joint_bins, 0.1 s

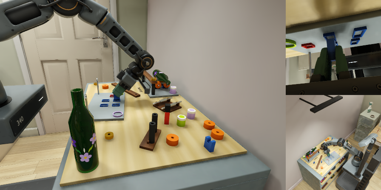R joints -13 58 74 13 86 16, 484 145 64, -64 9 -77, -14 -99 0, 12. Torso joints 411. Base. Camera 444 -528 317, 21 90 -37, 97 -22 1

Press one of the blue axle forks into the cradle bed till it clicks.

128 130 127 128 127 128 0 128 128 128 128
